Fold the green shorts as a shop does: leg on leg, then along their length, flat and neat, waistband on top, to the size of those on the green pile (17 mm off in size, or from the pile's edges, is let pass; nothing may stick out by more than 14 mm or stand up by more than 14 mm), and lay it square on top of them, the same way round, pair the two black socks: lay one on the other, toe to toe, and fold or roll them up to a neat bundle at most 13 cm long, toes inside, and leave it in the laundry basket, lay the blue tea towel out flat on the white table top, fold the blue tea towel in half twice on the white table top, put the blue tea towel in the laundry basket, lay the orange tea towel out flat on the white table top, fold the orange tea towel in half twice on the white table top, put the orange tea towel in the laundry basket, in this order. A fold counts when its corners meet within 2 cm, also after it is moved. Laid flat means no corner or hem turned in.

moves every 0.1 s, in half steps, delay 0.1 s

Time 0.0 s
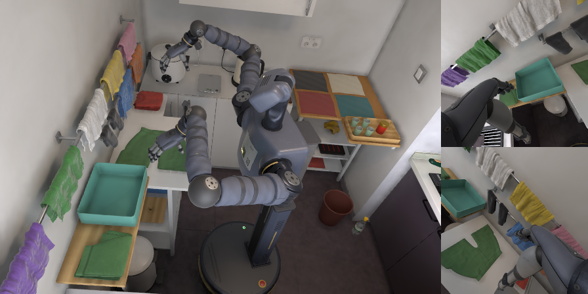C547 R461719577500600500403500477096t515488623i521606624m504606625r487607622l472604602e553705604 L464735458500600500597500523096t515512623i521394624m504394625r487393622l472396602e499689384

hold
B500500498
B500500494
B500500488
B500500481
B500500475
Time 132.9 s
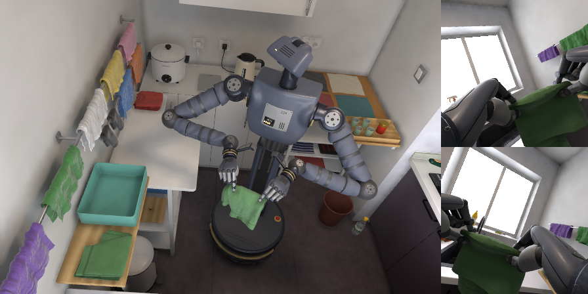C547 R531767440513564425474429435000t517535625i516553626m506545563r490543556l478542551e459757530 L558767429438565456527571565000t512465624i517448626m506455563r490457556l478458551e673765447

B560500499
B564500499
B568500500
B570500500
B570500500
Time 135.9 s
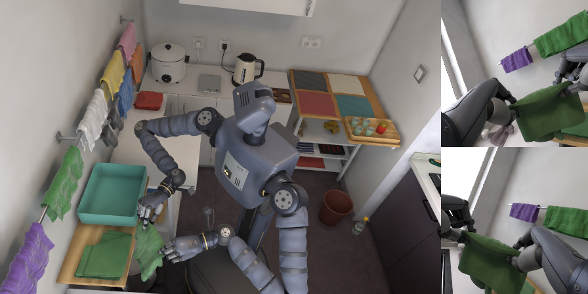C547 R448767400472565429443429458000t516535625i516553626m506545563r490543556l478542551e434757514 L465767376424565495557570542000t513465624i517448626m506455563r490457556l478458551e573765332

B500500440
B500500449
R501500498 B500500458
L503498497 B500500469
B500500481
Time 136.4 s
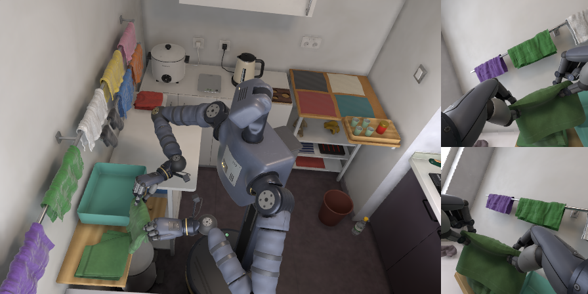C547 R438767423458565436436429471000t516535625i516553626m506545563r490543556l478542551e449757538 L450767396425565511565570529000t513465625i517448626m506455563r490457556l478458551e546765330

hold
R503500497
hold
L501500498
hold
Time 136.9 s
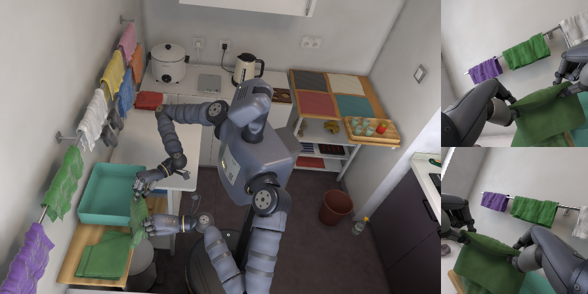C547 R438767426456565438435429473000t516535625i516553626m506545563r490543556l478542551e452757541 L449767399425565513566571527000t513466625i517448626m506455563r490457556l478458551e542765330

hold
hold
hold
hold
hold
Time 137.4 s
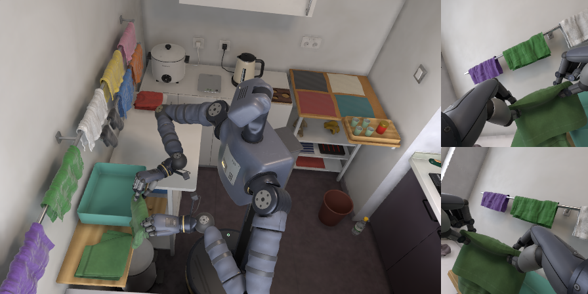C547 R438767426456565438435429473000t516535625i516553626m506545563r490543556l478542551e451757541 L449767399425565513566571527000t513466625i517448626m506455563r490457556l478458551e542765330

hold
hold
hold
hold
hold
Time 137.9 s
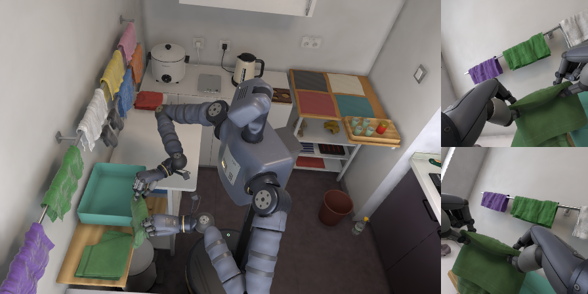C547 R438767426456565438435429473000t516535625i516553626m506545563r490543556l478542551e451757541 L449767399425565513566571527000t513466625i517448626m506455563r490457556l478458551e542765330

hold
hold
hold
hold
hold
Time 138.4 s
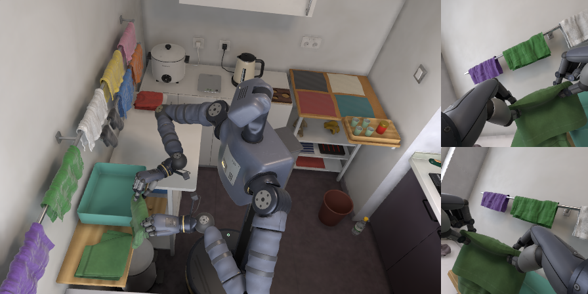C547 R438767426456565438435429473000t516535625i516553626m506545563r490543556l478542551e452757541 L449767399425565513566571527000t513466625i517448626m506455563r490457556l478458551e542765330

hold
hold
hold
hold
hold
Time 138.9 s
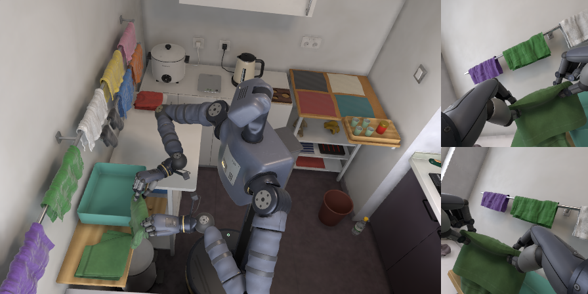C547 R438767426456565438435429473000t516535625i516553626m506545563r490543556l478542551e452757541 L449767399425565513566571527000t513466625i517448626m506455563r490457556l478458551e542765330

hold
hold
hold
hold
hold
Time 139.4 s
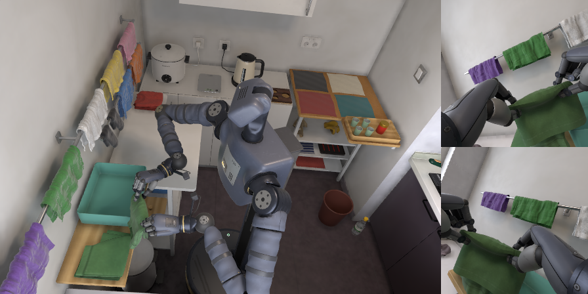C547 R438767426456565438435429473000t516535625i516553626m506545563r490543556l478542551e452757541 L449767399425565513566571527000t513466625i517448626m506455563r490457556l478458551e542765330

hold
R495498495500502500500 L493498494500502500500
R491496487500504500500 L485496486499504502500
R485492479499508502500 L473492476499508502500
R480490474499512502500 L467490470499510502500
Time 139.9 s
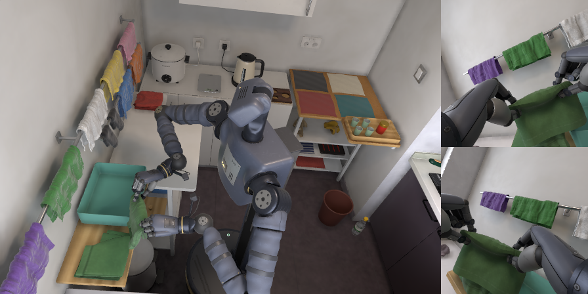C547 R437767425455565438435429474000t516535625i516553626m506545563r490543556l478542551e451758539 L447767398425565514566571526000t513466625i517448626m506455563r490457556l478458551e543764329

R477492471499512502500 L462490465499512502500
R475492470499512502500 L462492467499512502500
R474492474499512502500e486506455 L459490468499512502500
R473492476499512502500e487502457 L459492470499512502500
R471494477499512502500e490504460 L458492472499512502500
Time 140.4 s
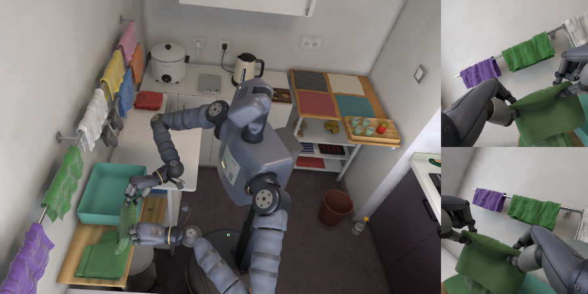C547 R430765418448563443433428481000t516535625i516553626m506545563r490543556l478542551e447761527 L437765390426564522567572519000t514466625i517448626m506455563r490457556l478458551e545756325

R469494477499512502500e492506461 L459494474499512502500
R468496479499512504500e494504463 L459496476499512502500
R470496481499512504500 L456496478499512504500
R469496483499514502500 L455496481499512504500
R467496485499514502500 L456498486499512502500
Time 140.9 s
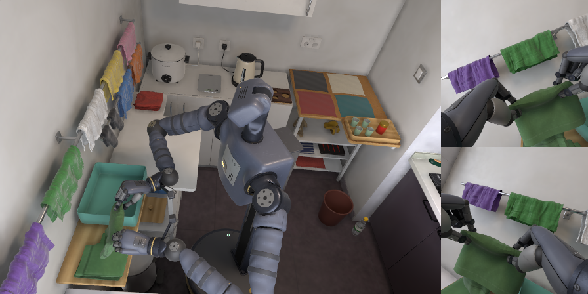C547 R422763412440562449433426489000t515535625i516553626m506545563r490543556l478542551e445762517 L426763383428562530567573511000t514466625i517448626m506455563r490457556l478458551e542753324

R466498489499512502500 L456498488499512502500
R465500490499510502500 L456500488499510502500
R462500494499508504500e495492488 L453500491501508504500
R460500493499504504500e494490492 L450500492501506504500
R456502494499504504500e495492495 L448502494499504504500
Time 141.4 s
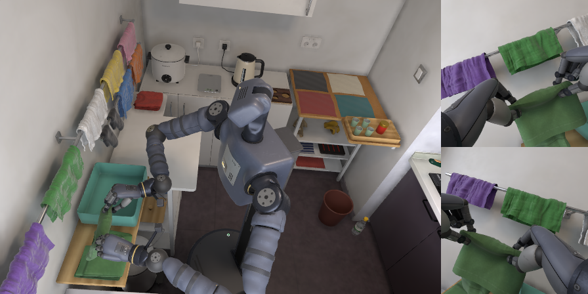C547 R412763409434561455434425496000t515536625i516553626m506545563r490543556l478542551e445762511 L413763380429561537566575504000t514466625i517448626m506455563r490457556l478458551e534753326

R454504495499504504500e496494493 L447504496499504504500
R452504495501504504500 L445504495499504504500
R454506495501506502500 L445506495499504502500
R453506497499506502500 L449506496501504502500
R455506498499504504500 L451508497501504504500
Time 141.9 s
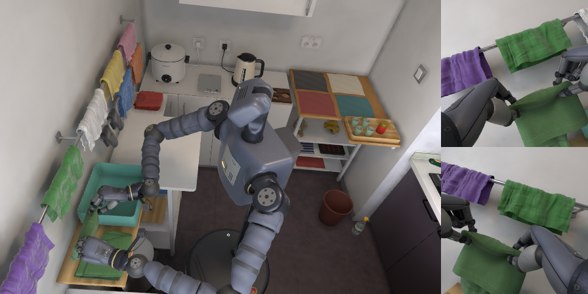C547 R399764407430559459436423499000t515536624i516553626m506545563r490543556l478542551e443761509 L399764378429559540564577501000t514466625i517448626m506455563r490457556l478458551e523755332

R459508499499504504500e496494493 L455508498499504504500
R463510500501504504500 L459508497499504504500
R467512499501504504500 L465512499499504504500
R471518500501504504500 L471520500501502504500
R477534502499502504500 L475532501501500504500
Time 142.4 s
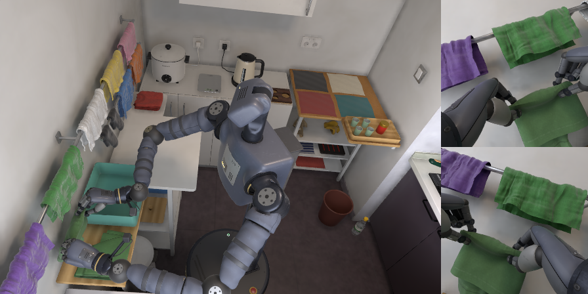C547 R389766407427557461438421501000t515536624i516553626m506545563r490543556l478542551e443760506 L388766378430557543562578498000t514466625i517448626m506455563r490457556l478458551e513758339

R481546503499500504500 L479544500501500504500
R491546502501500504500e507514496 L489546501498500506500e493544542
R502540501501500504500e507512496 L504542501e506542531
R523532498499500504500e511516499 L523534498501498502500e524536511
R540528499 L540526497501500502500e538532498
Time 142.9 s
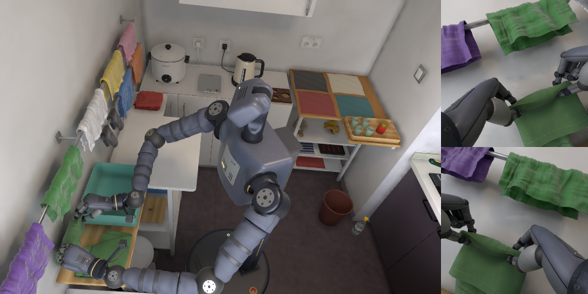C547 R384776407425554462441419502000t515536624i516553626m506545563r490543556l478542551e445764505 L383776378428554543559581497000t514466625i517448626m506455563r490457556l478458551e510768349

R550526499499500502500 L549526497499500504500e546530492
R550526499 L548526499e546528492
R544528498 L544528498e543526493
R540528499 L540528499e540524497
R538528498 L538528498
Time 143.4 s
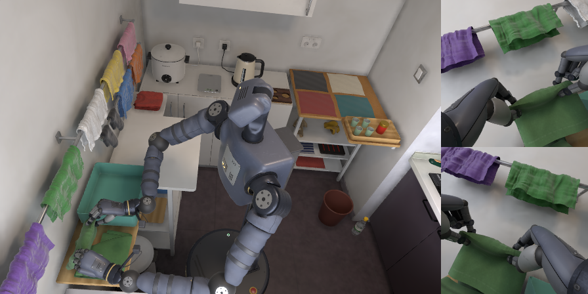C547 R395785407424552462442418502000t515536624i516553626m506545563r490543556l478542551e449769505 L394785377426552543557582498000t514466625i517448626m506455563r490457556l478458551e521775348

R538524498 L538524498
R530518498 L532518498
R521514500 L521512500
R510508501 L508508500
L502504501
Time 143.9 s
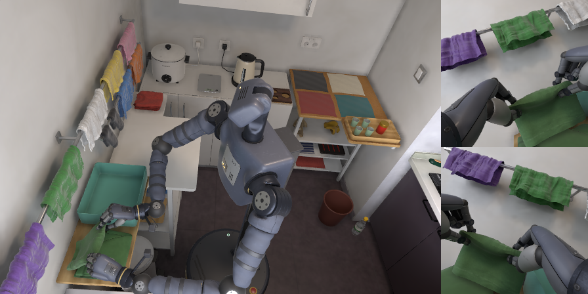C547 R404791406424552462442418502000t515536624i516553626m506545563r490543556l478542551e452774504 L403790377426552543557582498000t514466625i517448626m506455563r490457556l478458551e529780348

hold
hold
hold
R506504502 L506504500
R510508501 L510508501
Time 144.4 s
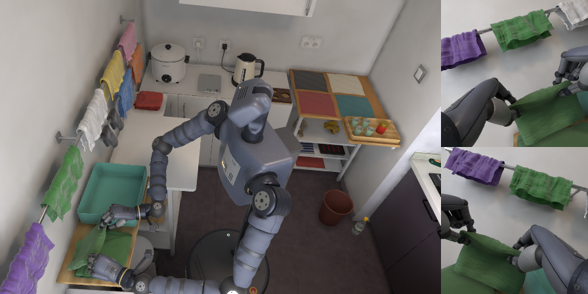C547 R404791406424553462442418502000t515536624i516553626m506545563r490543556l478542551e452774504 L403791377426552543557582498000t514466625i517448626m506455563r490457556l478458551e530780348

R516514500 L516512500
R521516500501500502500 L521516500
R525520499 L525520499
R525520499 L525520499
R525520499 L525520499
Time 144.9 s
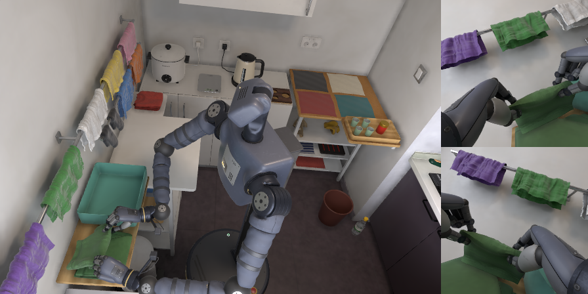C547 R409795406424552462443418502000t515536624i516553626m506545563r490543556l478542551e454777504 L408795377426553543557582498000t514466625i517448626m506455563r490457556l478458551e534782348

R525520501e508508494 L525520499
R525520501 L525520499
R525520499 L525520501
R525520499 L525520499502502499500
R525520499501500498500 L525520499
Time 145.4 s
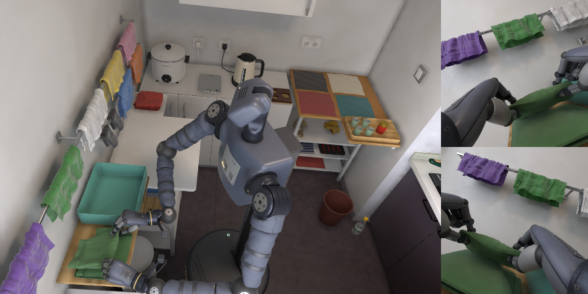C547 R416801406423552462443418502000t515536624i516553626m506545563r490543556l478542551e457779503 L415801377427552543557582498000t514466625i517448626m506455563r490457556l478458551e540785350

R525520499 L525520499501500498500
R525520499 L523518498
R525518501 L523520498
R523516500499500498500 L523518500
R519514499 L518514501
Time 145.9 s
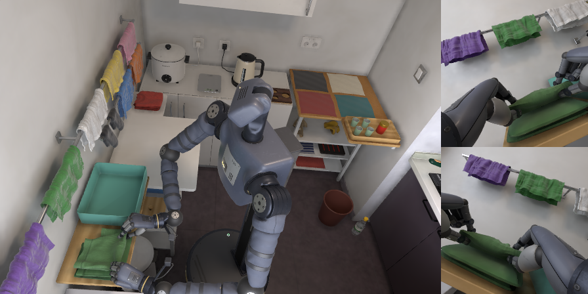C547 R422806406424553462442418502000t515536624i516553626m506545563r490543556l478542551e461783502 L421806376427553544558581499000t514466625i517448626m506455563r490457556l478458551e546787350

R513510499 L513508499
R506506500 L506504500499500498500
L502502501
hold
Rt503526489i506471486
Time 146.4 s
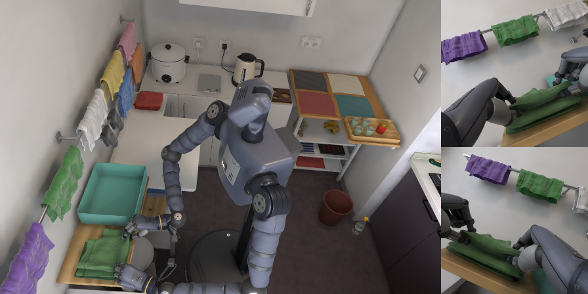C547 R425808406424553462442419502000t515536624i516553626m506545563r490543556l478542551e463784501 L424808376428554543559581498000t514466625i517448626m506455563r490457556l478458551e549788350

Rt502517494i504479491m500501499r500500499
R500500500500498500500t501514495i503482493 L503500497
R501500498 L504500495499498502500
R501500496500496500500m500500501e492494498 L505502495499496502500
R502500494500496500500 L505502495502496501500
R500500494500496500500t500516495i498482492 L505502495500496500500
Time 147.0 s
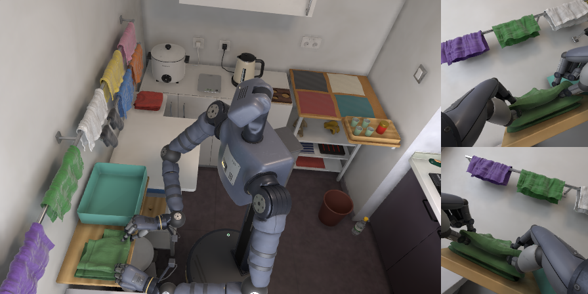C547 R425808405425553460442419501000t517535625i522553626m506546562r490543555l478542550e462784501 L424808376427553542559581499000t514466625i517448626m506455563r490457556l478458551e550788351

R500502494500496500500i498481492 L504500495500496500500
Rt501517494 L503500497
Rt503518494i504480492
hold
Rt503519493i504479491
Rt503520493
Rr500500501 Li506530484
R500498500t502514495i502486494m500499502r500499502l500499501 L501498498499500502500t503477491i504521490m500500503r500501502l500501501
Rt502503499i500501499m500499506r500499504l501499503 L498498499t502492497i500501498m500501506r500501504l501502505
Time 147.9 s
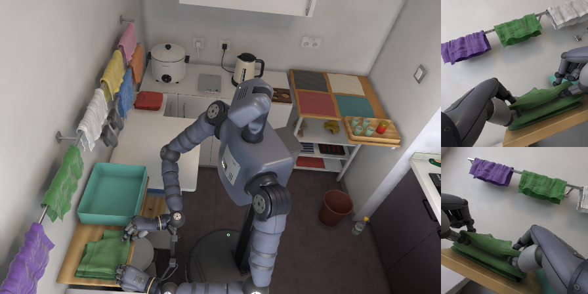C547 R425808404426553459442419500000t514535624i516553626m506546563r490543556l478542551e461783501 L425808375426553541558581501000t514466625i517448626m506455563r490457556l478458551e551789352

R498496501499500502500t501496500i498512500m500498508r500498508l501498507 L498496499499500502500t501504500i499489500m500503509r500503507l501503506
R498496501t501494500i499511499m500499509r500499505l501499505 Lt501506500i499489499m500501508r500502507l501502506
R498496499501498504500t500494500i499510499 L498496499499498502500t501507500i499490499r500501505
R498496499i500504499m500500502r500500502l500500502 L498496499t500504500r500500502
R498496499t500499500i500501500m500500501 L498496501499500502500t500501500i500499500m500500501r500500502l500500502
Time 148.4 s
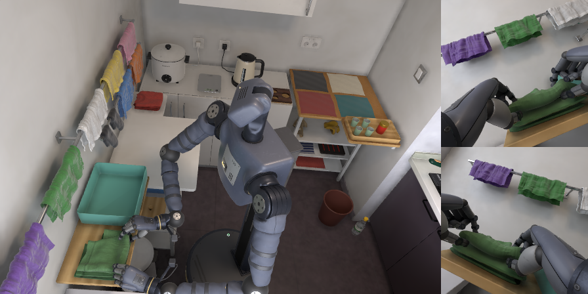C547 R424807404425552458443418499010t515529624i515565625m506544574r490541563l479540557e461783501 L424808374424552540557582501010t515471624i515435625m506457573r490460565l479461558e551789353

R498496499499500502500i500499500r500500502l500500502 L498496499499500504500t500499500m500500501
Rt500501500r500500502
hold
Rr500499501l500499501
hold
L499498502
hold
R506498502l501500500 L506498502
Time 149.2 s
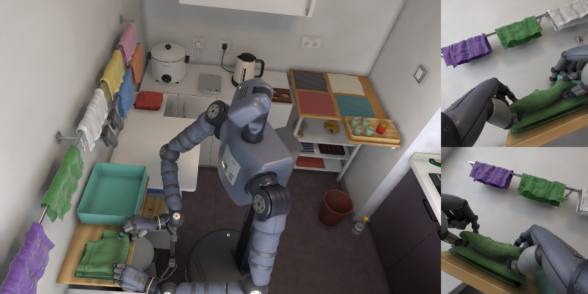C547 R424807404425551458444417499010t515529624i515565625m507543574r490540566l478539560e461783501 L424807374424551539556583500010t515471624i516435625m506457574r490460566l478461560e551790354

R512498501 L512498501
R521498500 L521498500
R528498497500502500500t500503500i500499500 L527496499502502499500
R532496498501502498500t501508498i501494498m500500498r500501498l500500498 L531496500i500499500
R532494498t501512497i501490497m500500497r500500497 L532496498501500498500t500495499i500503499m500500499r500500499l501500499
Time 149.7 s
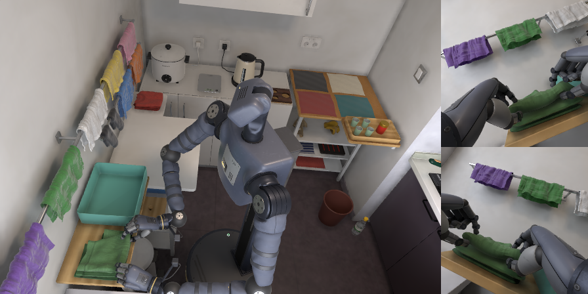C547 R428807404425551459444417499010t515530624i515565625m507543574r490540566l479539560e462784501 L428806375424551540556583501010t515471624i516435625m506457574r490460566l478461560e555790353

R532494498499500498500t501509497i501492498m500500497r500500497l501500497 L532494498499500496500t501491498i501508498m500500497r500500497l501500497
R529496500499500496500t500505499m500500497r500500497e503502497 L529494500499500496500t500501500i500500501m499500500r500500501l501500500
R523494500t500502500i500498500m500500497r500500497l501501497 L523496500t499500500i500499500m500500501r500500501l500500501
R516494500501500498500t501500500i500499500m500500497r500500497 L516496500501500498500t499505501i499496501
R510498501t501500500i500500501m500500497r500500497l500500498 L508498500
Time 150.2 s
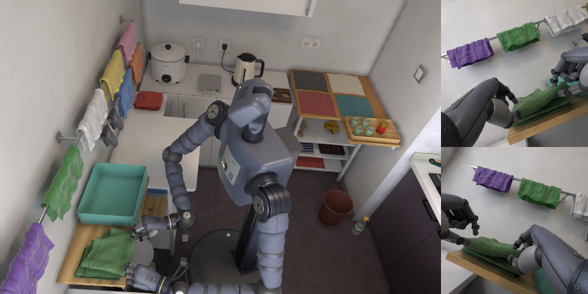C547 R435805404426553459442419500000t515536623i516559624m507544570r490540562l479539556e464785500 L436805374425553540558581501006t515468624i516437625m506457574r490460566l479461559e562787350

Rt500499500i500501500r500501498l500501499
Ri500501500m499500500r500501500
Rm500500502r500501502l500500501
Rt500499501i500501501m500500503l500499502
Rm500500503r500500502l500499503
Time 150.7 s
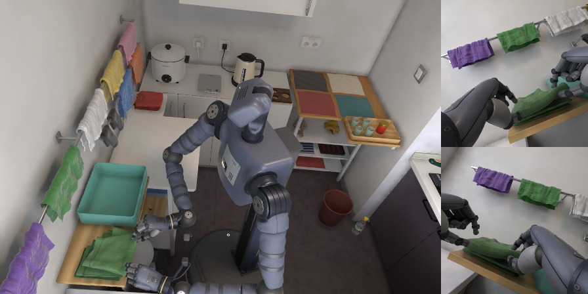C547 R437805404426554459441419499003t515535623i516561624m506544568r490541560l479540554e464786500 L437805374426554540559581501009t515470624i515436625m507457574r490460566l479461560e563787349

Rr500500502
Rm500500502r500499502
R500500500l500500501 Lt501505500i500496500
Rt500496500i499504500m500500502r500500501l500500501 L500500500500502500500t501513500i500488500
R502502501500502500500t500486501i499513501m500500502r500500502l500500502 L499502502t500519500i499482500
R502504501500504500500t500479500i499519500m500500502 L499504502500504500500i500486500
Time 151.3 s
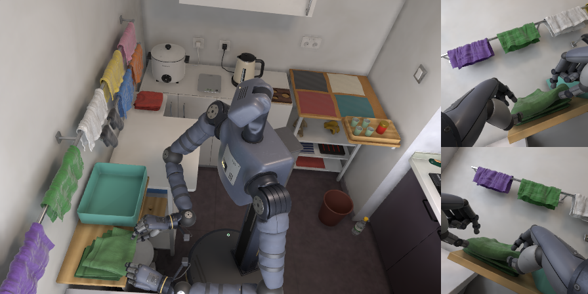C547 R437805404426554459441419499006t515532624i516563625m507543572r490540564l478539558e464786500 L437805374426554541559581500016t515475624i515431625m507457574r490460566l479461560e563787349

R502504501500504500500t500482500i500516500r500500502
R502504501500504500500 L500504500499504502500
R501504502499504502500 Li500499500
L499504502500504500500
R502504501500502500500 L499502502500504500500
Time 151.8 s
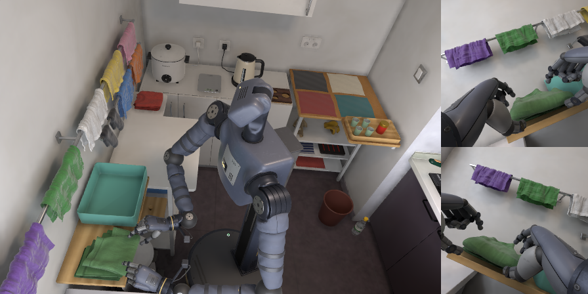C547 R437806404425553462442419502037t515511625i515583626m507543574r490540566l478539559e466787499 L437806375427553543558581499038t515490624i515417625m507457574r490460566l479461560e562787349

R502504501500504500500 L499504502
R502504501 L499504502499504502500
R502502501500504500500 L499504502
R501504502500504500500 L499502502500504500500
L499502502500502500500
